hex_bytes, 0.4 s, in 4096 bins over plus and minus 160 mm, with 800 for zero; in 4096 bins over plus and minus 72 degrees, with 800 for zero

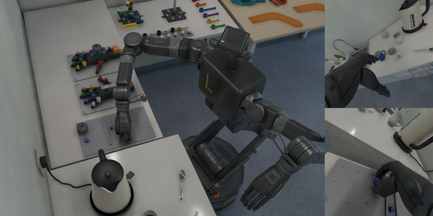R -121 1379 914, 1 100 -2, 9 -2 -100, 32, tips 15 23 125, 23 70 126, 6 70 126, -10 41 66, -21 39 60. L 356 1052 479, 0 100 0, 83 0 55, 96, tips 15 12 123, 21 -106 124, 4 -106 125, -13 -107 122, -28 -104 102. Base. Camera 2250, 3 78 62, 100 -4 0

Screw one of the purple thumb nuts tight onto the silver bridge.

808804806800800800C918088548008007B38008007B3800800800800800800800800800800800800800000800800800800800800800800800800800800800800800800800800
